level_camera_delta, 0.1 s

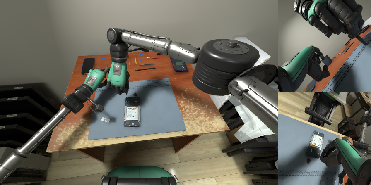R -60 415 333, 12 98 15, -23 17 -96, 0, tips 16 38 124, 21 50 122, 4 48 119, -9 33 67, -19 34 62. L -160 433 430, 24 63 73, -37 76 -53, 10, tips 17 -29 107, 18 -65 108, 7 -44 74, -10 -41 65, -21 -40 59. Base. Head 0 44. Camera 1258, 0 80 60, 100 0 0

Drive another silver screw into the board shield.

R501501500500504500500t500507498i500496499m500498499r500499501l500500500 L500500500500500500499i500500500m500500500r500500500l500500500 B500500500 E500500
